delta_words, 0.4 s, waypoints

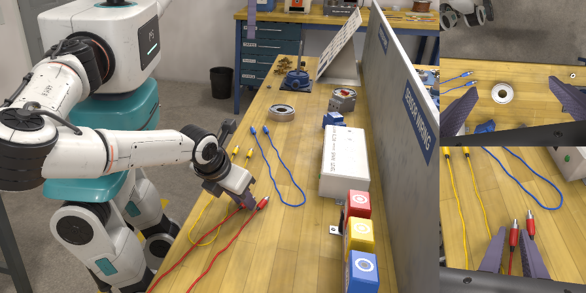R 59 531 716, 39 81 44, 75 0 -66, 25. L 104 264 1299, 0 100 0, 7 0 100, 128. Base. Camera 548, 0 48 88, 100 0 0

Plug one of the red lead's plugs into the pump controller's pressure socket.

R right 0 close 25
